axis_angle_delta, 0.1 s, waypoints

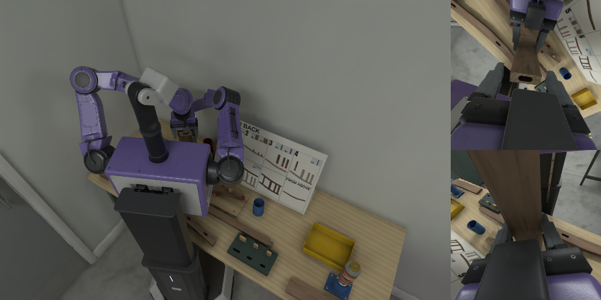R 312 -12 329, -86 -19 -47, -24 97 4, 54. L 288 -22 463, 9 5 -99, 24 -97 -3, 80. Base. Camera -565 -343 1381, 64 11 -76, 14 -99 -3

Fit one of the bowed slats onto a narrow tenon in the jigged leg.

right position: 0.0 -0.1 0.1; rotation: -0.69 0.47 -0.56 0.5; gripper: 4.4
left position: 0.0 0.0 -0.5; rotation: 0.92 0.39 -0.06 0.5
base: 0.0 0.0 0.0
